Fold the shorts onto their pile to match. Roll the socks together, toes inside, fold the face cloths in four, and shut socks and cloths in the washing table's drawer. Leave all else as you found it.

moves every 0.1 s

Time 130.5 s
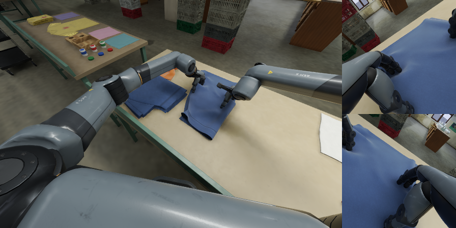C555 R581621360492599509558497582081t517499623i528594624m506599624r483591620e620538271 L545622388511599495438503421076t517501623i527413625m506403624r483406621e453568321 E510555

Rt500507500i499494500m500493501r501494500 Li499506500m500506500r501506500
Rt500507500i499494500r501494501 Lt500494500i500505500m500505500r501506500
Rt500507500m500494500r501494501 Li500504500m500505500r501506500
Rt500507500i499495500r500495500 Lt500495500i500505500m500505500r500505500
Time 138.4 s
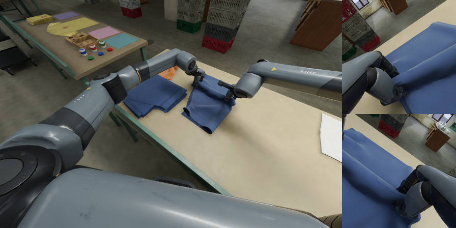C555 R581617359491599509557498582003t516532623i524551625m506553623r487549622e621536269 L545618387511599494438502421003t517469623i524450625m506448624r487451622e451566321 E510555

R499479498500499500500e500488496 L498478498
R499479499499499500500 L499478498t505463483
R500479499t505536483 L499478499500500501500e498494501
R500480499 L499478499e498493501
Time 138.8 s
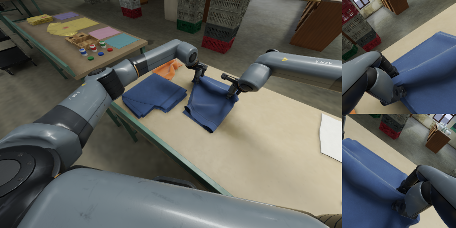C555 R580609359491599508557498582003t516532623i524551625m506553623r487549622e621532267 L544610387511599494439502421003t517469623i524450625m506448624r487451622e450562322 E510555

R499478499 L498478498499499500500
R499478499499499500500 L498477498
R499479499 L499477498
R499479499500499501500 L499478499500499501500
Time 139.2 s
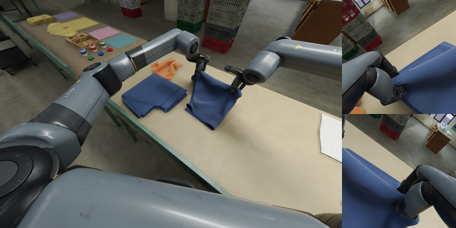C555 R580599358491599507556499583003t516532623i524551625m506554623r487549622e622529265 L544599386511599493440501420003t517469623i524450625m506448624r487451622e449558323 E510555

R499480499500499501500 L498480499
R500481499 L499480498
R500483499 L499482498499500500500
R499485499499499500500 L499484499
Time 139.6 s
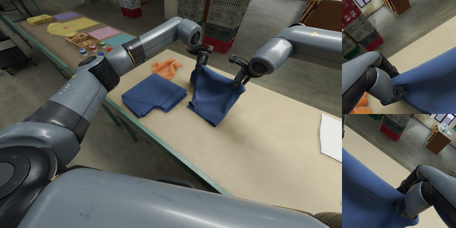C555 R580591358490599507555500583003t516532623i524551625m506554623r487549622e622527262 L543592386510599494440501420003t517469623i524450625m506448624r487451622e448554324 E510555

R499491499 L499491499
R500496500 L499496500
hold
R500500500
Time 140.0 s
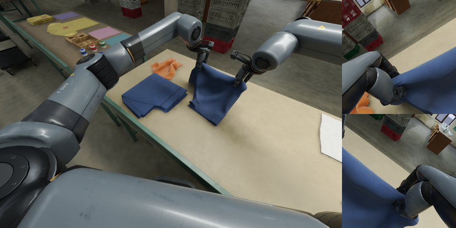C555 R579588358490599506555500584003t516532623i524551625m506554623r487549622e622526262 L543588385510599493440500420003t517469623i524450625m506448624r487451622e448553324 E510555

hold
hold
R500500499
L500499499
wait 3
R501489497 L499489497500499500500
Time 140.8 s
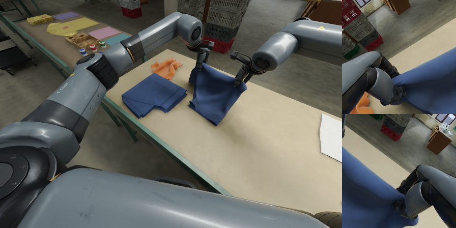C555 R580588358490599506555500584003t516532623i524551625m506554623r487549622e622526262 L543588385510599493441500420003t517469623i524450625m506448624r487451622e448553324 E510555

R502478494500499500500 L499478493500498500500
R502473492 L500473490500497500500
R503473492500499500500 L501473489500497500500
R504472493500498500500 L501472489500497500500
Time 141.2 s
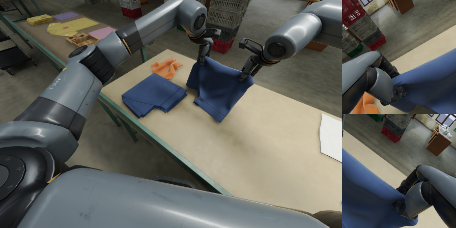C555 R581577355490599507553500585003t516532623i524551625m506554623r487549622e623524258 L543577381510599494444501417003t517469623i524450625m506448624r487451622e447548324 E510555

R505473492 L501473488499497500500
R505475491500499500500 L502474486499497500500
R505477489500498500500 L502476485500497500500
R506481488 L503481483500497500500
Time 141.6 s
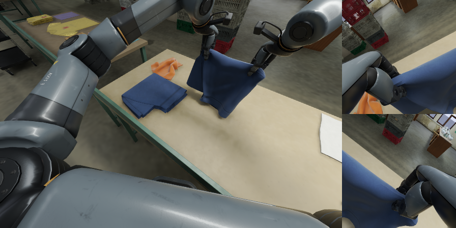C555 R583566350490599507551500586003t516532623i524551625m506554623r487549622e624522252 L544566375511599494448500414003t517469623i524450625m506448624r487451622e446542324 E510555

R506485489500498500500 L503485482500497500500
R507488489500497500500 L504488481500496500500
R508490487501497500500 L504490480500495499500e501495500
R508491486501498500500 L505491478501495499500e501497500
